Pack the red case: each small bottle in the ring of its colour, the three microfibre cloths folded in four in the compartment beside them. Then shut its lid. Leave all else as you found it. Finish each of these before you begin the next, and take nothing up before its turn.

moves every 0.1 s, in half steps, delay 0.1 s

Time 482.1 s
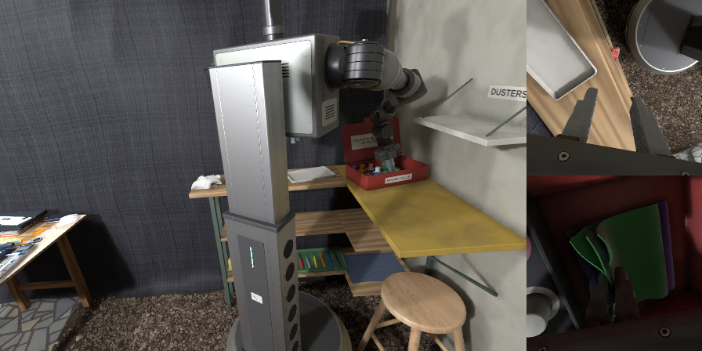C522 R650631564531595507593469520004e632528511 L532581555500600500441500419037e504487602

hold
R500500500
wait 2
R498502500500500504510
R496504500499500508512
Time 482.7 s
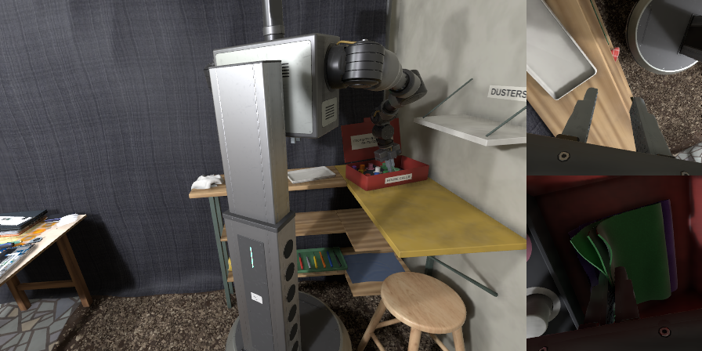C522 R650631564530595507593470520004e632528511 L532581555500600500441500419037e504487602

R496504498497500508500
R496504498497500508508
R496504500499500510500
R498504500499500510500
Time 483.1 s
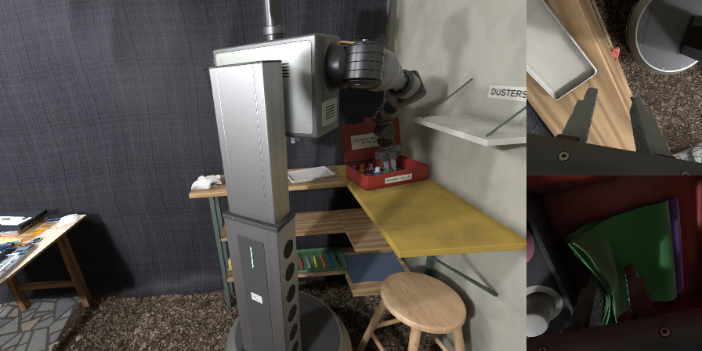C522 R649632564524597505595476521024e632529511 L532581555500600500441500419037e504487602

hold
R498500500
hold
hold
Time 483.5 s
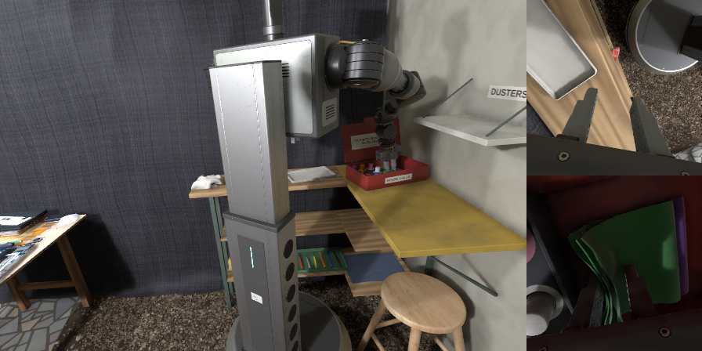C522 R649633563520598505595479521024e632529511 L532581555500600500441500419037e504487602

hold
R500494500500500502500
R498486500500500504500
R498478500499500506500
R496474500497500506500
